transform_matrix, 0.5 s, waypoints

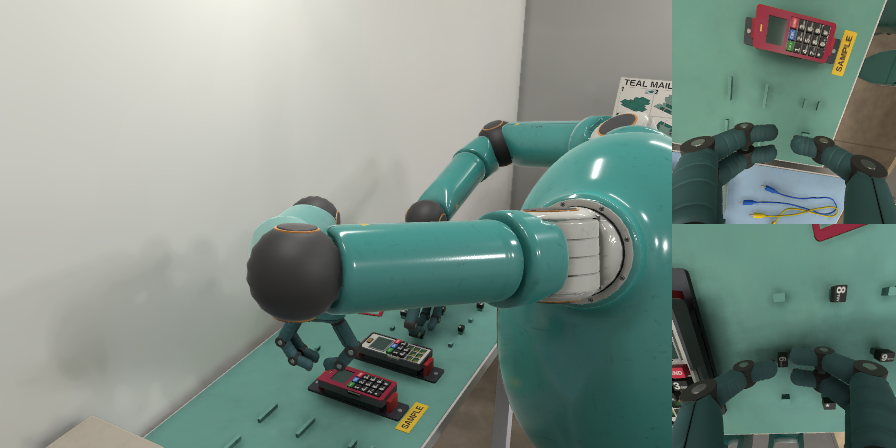R 338 -107 815, -1 1 -100, -1 -100 -1, 12, tips 0 -15 129, 12 14 130, -12 14 131. L 347 249 941, -1 0 -100, -99 -14 1, 12, tips 0 15 130, 12 -14 130, -12 -14 130. Base. Camera -147 1015 1555, 48 -79 -39, -86 -51 -2
right matrix: 1.000 -0.012 -0.006 0.338 -0.012 -1.000 0.014 -0.107 -0.006 -0.014 -1.000 0.815; gripper: 0.012; thumb: 0.000 -0.015 0.129; index: 0.012 0.014 0.130; middle: -0.012 0.014 0.131
left matrix: 0.139 -0.990 -0.008 0.347 -0.990 -0.139 -0.001 0.249 0.000 0.008 -1.000 0.941; gripper: 0.012; thumb: 0.000 0.015 0.130; index: 0.012 -0.014 0.130; middle: -0.012 -0.014 0.130
base: 0.000 0.000 0.000

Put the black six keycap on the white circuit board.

right matrix: 1.000 -0.009 -0.004 0.339 -0.008 -1.000 0.013 -0.105 -0.004 -0.013 -1.000 0.814; gripper: 0.001; thumb: 0.000 -0.009 0.129; index: 0.012 0.009 0.130; middle: -0.012 0.009 0.131
left matrix: 0.139 -0.990 -0.008 0.347 -0.990 -0.139 -0.001 0.249 -0.001 0.008 -1.000 0.941; gripper: 0.011; thumb: 0.000 0.016 0.130
